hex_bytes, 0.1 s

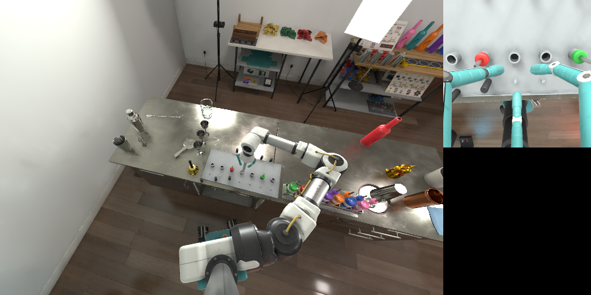R 141 1018 434, 0 100 -1, 69 -1 -73, 45, tips 0 -29 199, 25 15 199, -25 14 199. Base. Camera 1150, 0 87 50, 100 0 0

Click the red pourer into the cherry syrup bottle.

7A473684D7FA8097EABD9800800800800800800800800800800800800
